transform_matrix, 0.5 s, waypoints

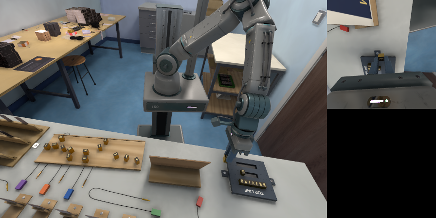R 495 200 880, 14 -3 -99, -98 17 -14, 16. Base. Camera 793 -91 1381, -74 8 -66, 6 100 6
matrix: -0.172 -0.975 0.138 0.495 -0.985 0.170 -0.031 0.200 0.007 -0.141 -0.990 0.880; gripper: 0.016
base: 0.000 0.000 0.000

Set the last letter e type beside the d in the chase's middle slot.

matrix: -0.201 -0.966 0.166 0.532 -0.980 0.197 -0.037 0.282 0.003 -0.170 -0.986 0.867; gripper: 0.000
